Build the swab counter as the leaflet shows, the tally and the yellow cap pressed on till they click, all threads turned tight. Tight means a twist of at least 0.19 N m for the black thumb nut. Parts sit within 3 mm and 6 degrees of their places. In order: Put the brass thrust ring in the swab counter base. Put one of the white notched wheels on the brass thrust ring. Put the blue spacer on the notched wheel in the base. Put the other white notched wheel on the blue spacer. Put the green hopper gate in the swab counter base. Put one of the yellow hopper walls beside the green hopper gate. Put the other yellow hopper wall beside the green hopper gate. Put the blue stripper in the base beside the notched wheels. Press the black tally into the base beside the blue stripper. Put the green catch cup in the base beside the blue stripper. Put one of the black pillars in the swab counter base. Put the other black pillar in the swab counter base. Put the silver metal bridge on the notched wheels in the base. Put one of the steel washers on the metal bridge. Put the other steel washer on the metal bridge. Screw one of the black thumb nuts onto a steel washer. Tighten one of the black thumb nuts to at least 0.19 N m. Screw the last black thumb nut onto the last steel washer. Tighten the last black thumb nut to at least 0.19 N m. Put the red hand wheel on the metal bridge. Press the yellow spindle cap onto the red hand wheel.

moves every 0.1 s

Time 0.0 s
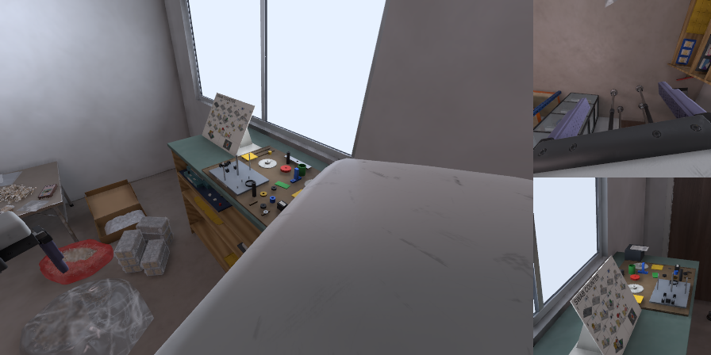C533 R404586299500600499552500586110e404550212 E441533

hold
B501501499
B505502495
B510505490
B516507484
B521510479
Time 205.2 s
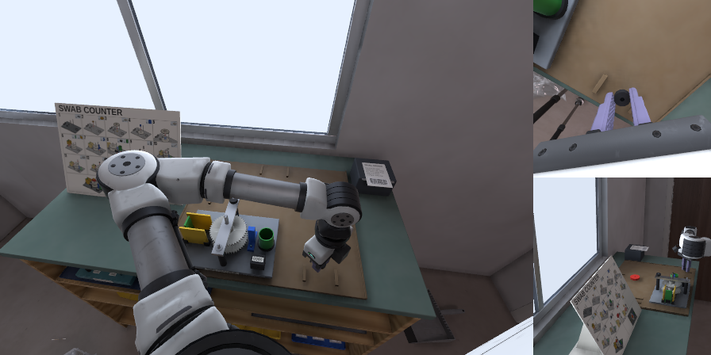C544 R533634316500600500573500568024e444565319 E480543

R466471502500481500500
R461475502499481500500
R459478502499482500500
R457481502500482501500
R456483502500482501500
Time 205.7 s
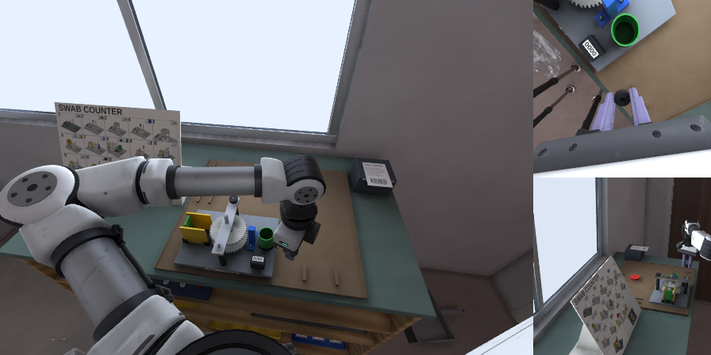C544 R514621317500600500547500588024e425559300 E480543

R456484502500481500500
R456485503500481500500
R455487503500482500500
R455488503499482500500
R454490502500482501500
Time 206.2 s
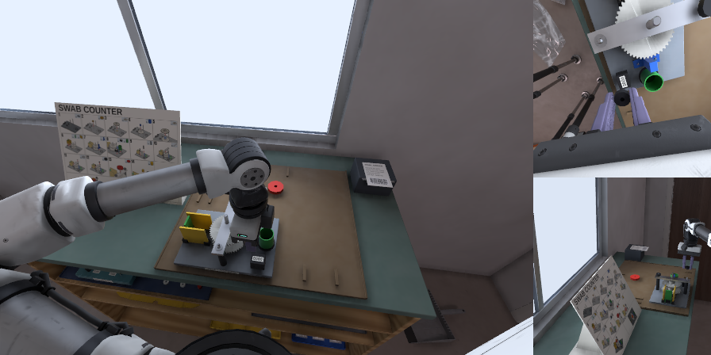C544 R491613319501600500516500599024e412558275 E480543

R455492502500482501500
R459497502500483500500
R465502502500485500500
R478508501500491501500
R492510501
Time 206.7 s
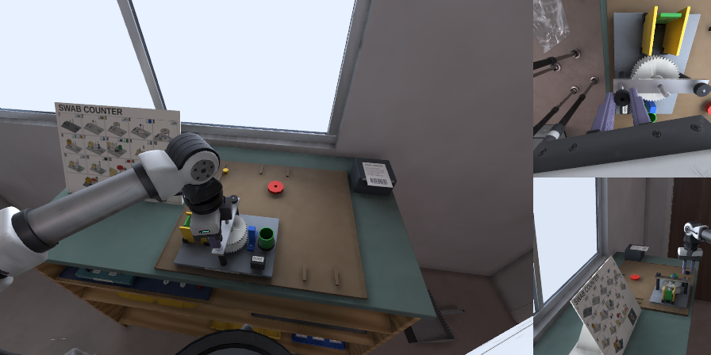C544 R473613319501600500490500599024e407559257 E480543

R499508501
hold
hold
hold
R502502499
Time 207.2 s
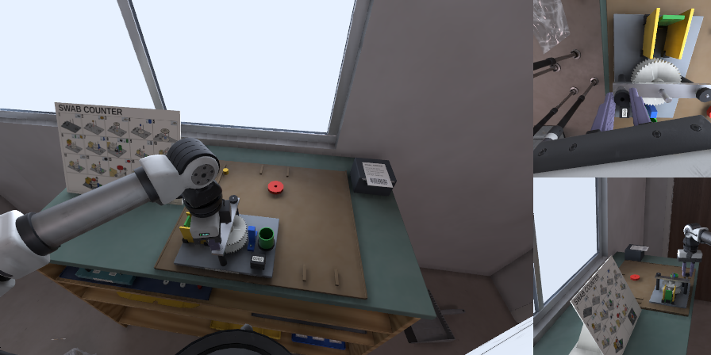C544 R472615319500600500489500599024e407560257 E480543

R502505498499500499500
R502508499
R501508500
R500505500
hold
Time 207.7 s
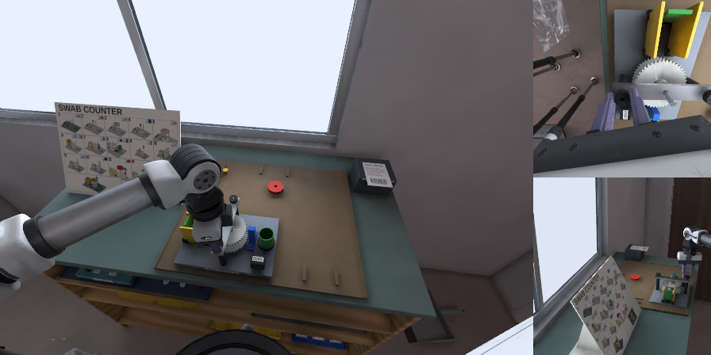C544 R473618319501600499489501599024e407562258 E480543

hold
R500503500
R500506500500499501500
R500506500
hold
